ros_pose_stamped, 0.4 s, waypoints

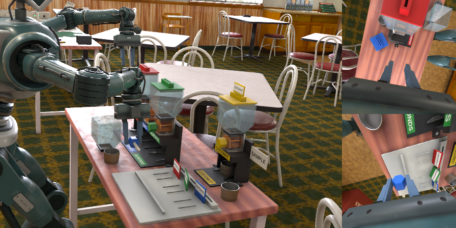R 343 -336 140, -1 -26 -97, 100 -4 1, 34. L 482 193 283, 1 -26 -97, -100 -5 0, 31. Base. Camera -74 -1553 667, 39 87 -31, 92 -38 8
right_pose: {position: {x: 0.3434, y: -0.3358, z: 0.1402}, orientation: {x: 0.717, y: 0.685, z: -0.091, w: 0.091}}
right_gripper: {position: 0.0338}
left_pose: {position: {x: 0.4818, y: 0.1933, z: 0.2825}, orientation: {x: 0.717, y: -0.685, z: 0.093, w: 0.090}}
left_gripper: {position: 0.0309}
base: {forward: 0.0000, left: 0.0000, turn_left: 0.000}

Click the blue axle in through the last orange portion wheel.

right_pose: {position: {x: 0.3334, y: -0.2659, z: 0.1752}, orientation: {x: 0.544, y: 0.829, z: -0.072, w: 0.110}}
right_gripper: {position: 0.0099}
left_pose: {position: {x: 0.4818, y: 0.1933, z: 0.2824}, orientation: {x: 0.717, y: -0.685, z: 0.093, w: 0.090}}
base: {forward: -0.0002, left: 0.0000, turn_left: 0.000}
